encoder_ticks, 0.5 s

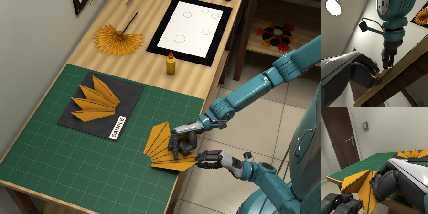R joints 33 12 -60 73 29 -7 56, 496 93 10, 4 82 -57, 97 11 22, 0, tips 21 44 80, 17 48 124, 6 43 74. L joints 6 4 -58 65 68 84 -57, 416 88 3, 91 24 -34, -33 -9 -94, 15, tips 15 -32 124, 24 -62 125, 6 -62 126. Torso joints 298. Base. Camera 316 756 1196, 20 -57 -80, -95 -32 -1
2421,2188,1370,2878,2381,1973,2687,0,21,44,80,17,48,124,6,43,74,2121,2097,1390,2788,2817,2999,1404,15,15,-32,124,24,-62,125,6,-62,126,298,0,0,2048

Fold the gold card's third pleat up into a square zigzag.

2421,2187,1367,2873,2382,1972,2686,0,21,44,80,17,47,123,6,43,74,2168,2092,1403,2754,2852,2986,1411,15,15,-32,124,24,-62,125,6,-62,126,298,0,0,2048
